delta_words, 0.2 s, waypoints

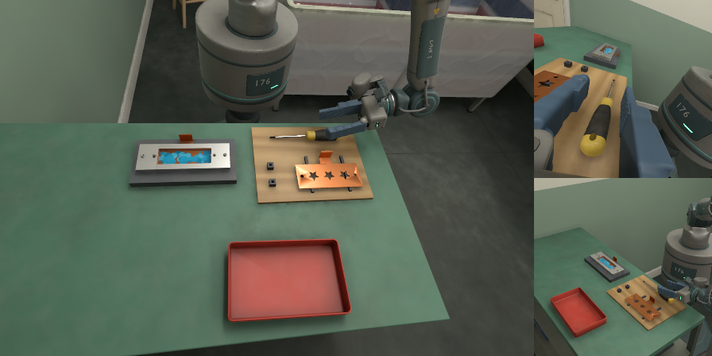R 212 527 528, -96 26 -9, -10 0 100, 52. Base. Camera 604, 9 85 52, 99 -11 0

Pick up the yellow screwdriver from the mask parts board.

R right 1 down 8 near 1 B500500500
